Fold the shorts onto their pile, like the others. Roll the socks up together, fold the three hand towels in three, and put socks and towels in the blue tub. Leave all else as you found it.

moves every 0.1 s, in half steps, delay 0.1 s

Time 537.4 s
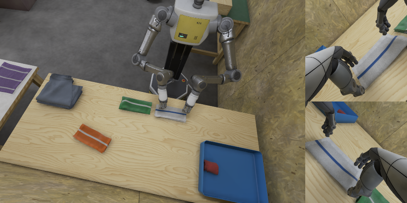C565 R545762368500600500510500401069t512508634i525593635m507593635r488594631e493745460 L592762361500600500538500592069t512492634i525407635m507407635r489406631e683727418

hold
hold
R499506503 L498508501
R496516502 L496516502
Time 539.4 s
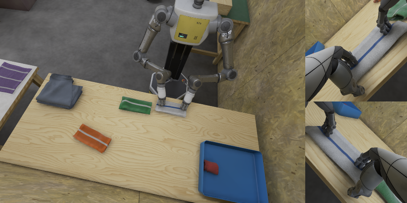C565 R546781383500600495509495401069t512508634i525593635m507594635r488594631e494755479 L593781375499600496539504592069t512492634i525406635m507406635r489406631e686739431

R507502534 L505500533496502500500
R502502523498500501500 L504502522496500500500
R501500513498500501500 L501502513
hold
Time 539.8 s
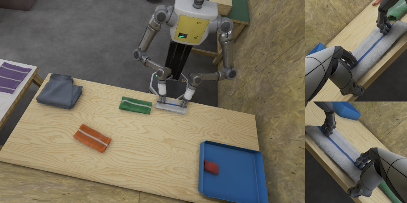C565 R547782389499600491508491401069t512508634i525593635m507594635r488594631e493757485 L594782381499600491539508592069t512492634i525406635m507406635r489406631e688742436

hold
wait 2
R502500508496500500500 L502500508495502503500
R501502517490502502500m499500500 L502502514488502503500e511504515
R504506527482502504500 L507504523481502502500
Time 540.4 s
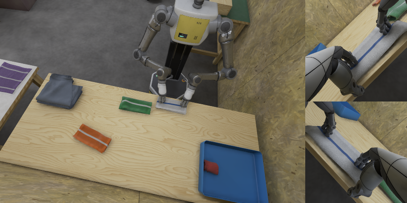C565 R547782389499599490508490401069t512508634i525594635m507594635r488594631e493757487 L593782382498599490539510591069t512492634i525406635m507406635r489406631e689743437

R506508532476502505500 L507508530478502504500
R506510531474500506500 L506510531476502505500
R504510527474500506500 L504510527473502504500
R502512523473502504500m501499500 L503510521473502504500
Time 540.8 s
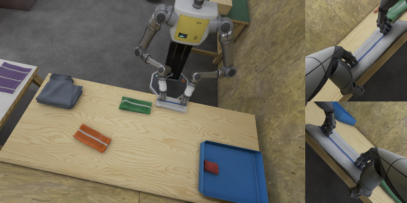C565 R548783394495597475507475403070t512508634i525594635m506594635r488594631e495760499 L595783386495597475540525588069t512492634i525406635m507406635r489406631e692746445

R504512522473502504500m501500500 L503512521474502506500
R504510522474500506500 L503512521474500506500
R504510522474500506500 L503512521474500506500e509514542
R502512519473500504500 L502512519474500506500e506512537
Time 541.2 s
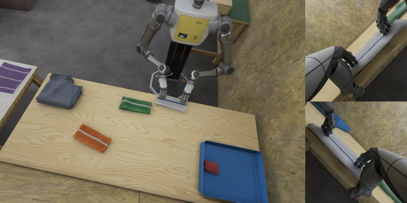C565 R548785398492590457508458410070t512508634i525594635m507594635r488594631e499762513 L595785389492590457540543581069t512492634i525406635m507406635r489406631e694751455

R503512516473500504500e525504552 L503512516474500506500e505512535
R502510514471500505500e527504547 L503510516474500506500
R501510515471500505500 L502510514473502504500
R502512514474500506500 L502510514473500504500
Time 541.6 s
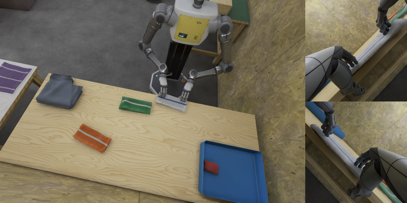C565 R548787401489579440509441420070t512508634i525594635m507594635r488594631e504763524 L595787392489580440538559572069t512492634i525406635m507406635r489406631e695753463

R501512513476500505500 L501512513476500505500
R501510511479498503500 L501508511480500505500
R501508506486498502500 L501506506484502503500
R501504502492500502500 L500502504
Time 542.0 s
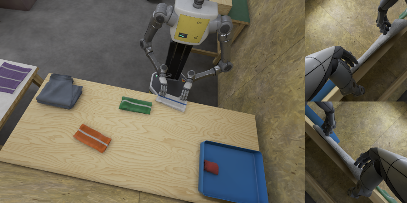C565 R549789403486567427512428431070t512508634i525594635m507594635r488594631e505763529 L596789394487567427536572560069t512492634i525406635m507406635r489406631e694755467

R501500502 L501500502498500501500
hold
hold
hold
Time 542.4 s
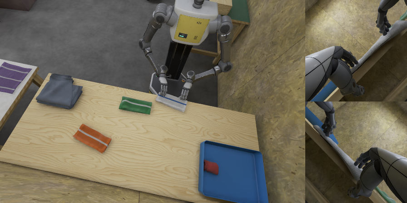C565 R549789403486564425512426434070t512508634i525594635m507594635r488594631e504762528 L596789394486564425535574557069t512492634i525406635m507406635r489406631e694755467

hold
hold
R498500501
hold
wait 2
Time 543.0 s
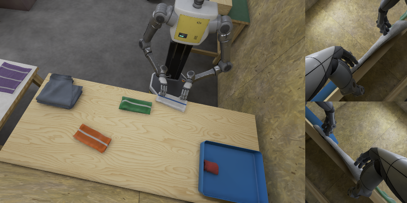C565 R549789403486565425512426434070t512508634i525594635m507594635r488594631e503762528 L596789394486565425535574557069t512492634i525406635m507406635r489406631e694755467

R501490502502498499500 L501492502502500499500
R501480502505498497500 L500484500506500499500
R499476498512500497500 L499478489512500497500
R498478492514500498500e546510514 L497476479514500498500
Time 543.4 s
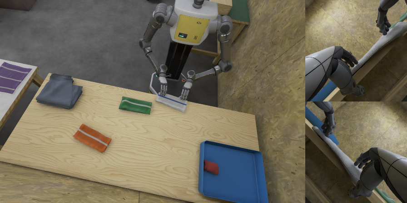C565 R549787403487567427512428432070t512508634i525594635m507594635r488594631e504762529 L596787394486567427536572560069t512492634i525406635m507406635r489406631e695755467

R499482485513500499500 L494484469513500499500
R498492481508500498500 L495494465508500498500
R496504482506500499500 L495502465505500497500e489496472
R498512486 L495510471504500498500e491496476
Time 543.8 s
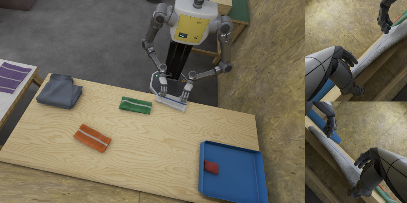C565 R548785400488573433511434426070t512508634i525594635m507594635r488594631e510764529 L595785387487573433537566565069t512492634i525406635m507406635r489406631e694754463

R499514494 L498516486e492500488
R501516502 L500516500e495502498
R501510506 L500510504
hold
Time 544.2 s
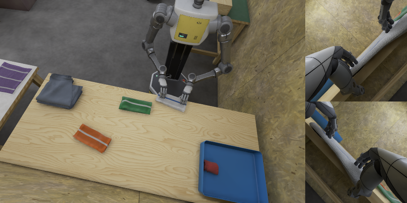C565 R548789398488574434511435425070t512508634i525594635m507594635r488594631e511765527 L594789385488574434537565566069t512492634i525406635m507406635r489406631e693754460

hold
R500500500
hold
L500500504i500501501
R500500504 L502500508
R501500506i499499501 L502500514
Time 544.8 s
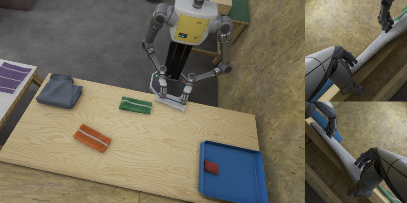C565 R548789399488574434511435425070t512508634i525594635m507594635r488594631e511765528 L594789385487574434537565566070t512492634i525405636m507406635r489406631e692754461

R502500510497502499500i499498501 L503500521498498501500
R501500513496502500500m500499500 L502500523496498502500i500502500
R501502513494500501500 L503500525494500501500i500503500
R501504513494500501500 L505502524494500501500
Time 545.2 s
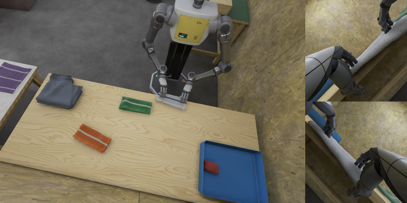C565 R548789400488572432510433427070t512508634i524594636m507594635r488594631e512765529 L595789389487573432536567565070t512492634i525405636m507406635r489406631e693755463

R501504513492500502500 L505504524492500502500
R501502513492500502500i500498499 L502504523492500502500
R501502511495500503500 L502502519494500501500i501503499
R502502508496500502500i501498499 L501502513496500500500
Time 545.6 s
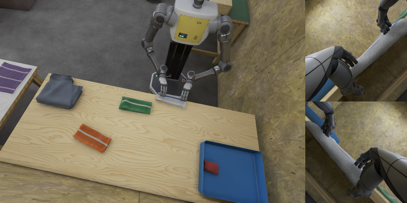C565 R549789403487568428511429430070t512508634i524594635m507594635r488594631e509764531 L596790393487569428535571561070t512492634i525406636m507406635r489406631e694755467

Ri501498500
L499500503i500502500
hold
hold
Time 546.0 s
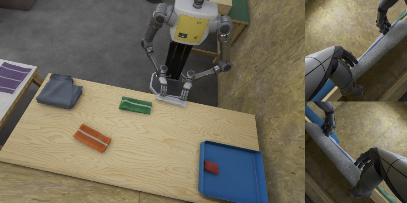C565 R549790403486567427511428431069t512508634i525593635m507594635r488594631e508763531 L596790394487567427536572560069t512492634i525407635m507406635r489406631e694756468

hold
hold
R500502500496500500500 L500502500495500503500i499501501
R500504500489502501500 L500504500489500505500
R499506498482502500500 L499506498486498507500
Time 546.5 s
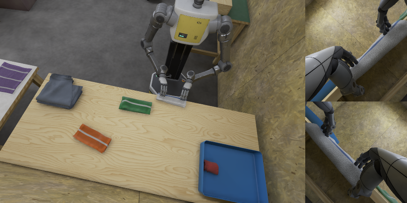C565 R549790403486566426511427433069t512508634i525593635m507594635r488594631e508763530 L596790394486565426535574558069t512492634i525407635m507406635r489406631e694756468

R500508496478502499500i500499501 L498508496481496507500
R500510496478502499500 L496508495477496508500
R500510496478502499500 L496508495477498508500
R500508496476502500500i499500500 L498508496477498508500
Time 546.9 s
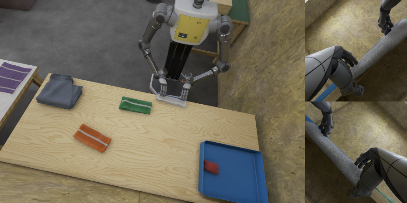C565 R549791402485553417510417445069t512508634i525593636m507594635r488594631e502763524 L595791393484553416529583547069t512492634i524407636m507406635r489406631e691757467

R499508494477502502500 L498508496477498508500
R501508493477502502500 L497508495477498508500i501500500
R501508493478502501500 L497508495479498508500i501500499
R500506496483502501500i501499500 L498506496483498506500
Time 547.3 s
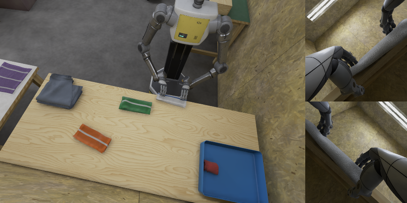C565 R549792400483537408510408461069t512508634i524594636m507594635r488594631e501763517 L594792392483537409523592532069t512492634i525407636m507406635r489406631e685759465

R501504497487500500500 L498504496488500503500
L499502498494500501500
R500500500498500501500i500499499
hold
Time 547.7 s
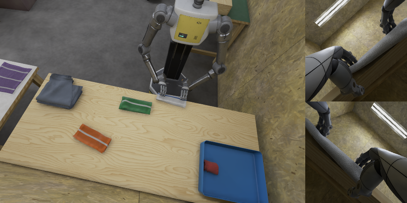C565 R549793399483529406510405469069t512508634i525594636m507594635r488594631e503764512 L594793391482529406520595525069t512492634i525406635m507406635r489406631e681760463

Li500501501
hold
R500498500t500503500i500495500m500497500r500497500 L500498500t500497500i500505500m500503500r500503500
R500496500500502500500t501505500i500493501m500495500r500495500 L500494500t501495500i500505500m500505500r500505500
R502492499m500495500r500495500 L499492498r500505500
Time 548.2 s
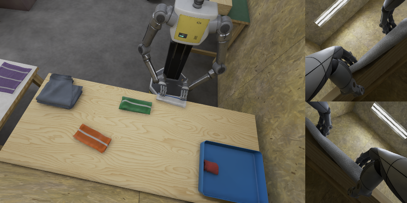C565 R549792399483529406510405469065t512510634i525592635m507591635r488592631e503764512 L594792391482529406520595525065t512490634i525408635m507408635r489408631e681759463

R502492499t501504500i500494500m500495500r500495500 L499494498t501496500i500505500m500505500r500505500
R501494497t501504500i500495500m500495500r500495500 L498494501t501496500i500505500m500505500r500505500
R499494498t501504500i500495500m500495500r500495500 L498492501t501496500i500505500m500505500r500505500
R500492500t501504500i500495500m500495500r500495500 L500492500t501496500i500505500m500505500r500505500
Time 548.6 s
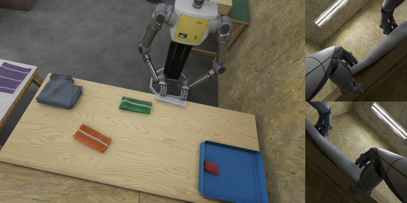C565 R549791399482529406510405469056t513515634i525587635m507586635r488586631e503764512 L594791391482529406520595525056t513485634i525412635m507413635r489414631e682759463

R502492499t501504500i500495500m500495500r500495500 L499492498t501496500i500505500m500505500r500505500
R502492499t501504500i500495500m500495500r500495500e505500506 L497492499t501496500i500505500m500505500r500505500
R502492499t501504500i500495500m500495500r500495500 L498492501t501496500i500505500m500505500r500505500
R500492500503500501500t501504500i500495500m500495500r500495500 L500492500t501496500i500505500m500505500r500505500
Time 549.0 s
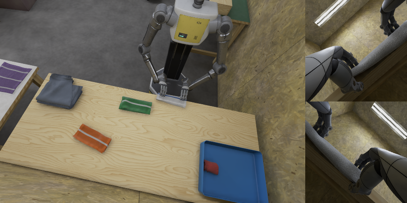C565 R549790398482529406510405469046t513519634i525582636m507581635r489580631e503764513 L593790390482529406520595525046t513481634i525418635m507419635r489420631e682759463

R500492500504500500500t501504500i500495500m500495500r500495500 L500492500504500498500t501496500i500505500m500505500r500505500
R501490502506500499500t501504500i500495500m500495500r500495500 L498492501506500499500t501496500i500505500m500506500r500505500
R503490501506500499500t501504500i500494500m500495500r500495500 L499490503506500499500t501496500i500505500m500505500r500505500
R503490501506500499500i500494500m500494500r500495500 L499490503506500499500t501496500i500506500m500506500r500505500
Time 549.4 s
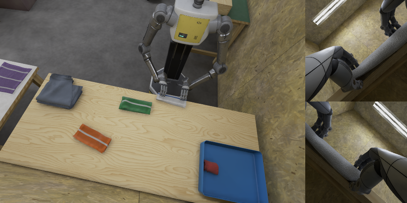C565 R550788398482533407510407465035t514524634i525576636m507575636r489573631e503764515 L593788390483533407521593529034t514475634i525424636m507426636r489427631e683759463

R501490502506500499500t501504501i500494500m500494500r500495500 L499490503506500499500i500506500m500506500r500505500
R501490502508500498500t501504500i500494499m500494499r500495500 L499490503508500498500t501496501i500506500m500506500r500505500
R501490502510500498500t501505500i500493499m500494499r500495500 L499488503510500498500t501496500i500506499m500506499r500505500
R501488502510500498500t501506500i500494500m500494500r500495500 L501488502510500498500t501496500i500506499m500507499r500505500
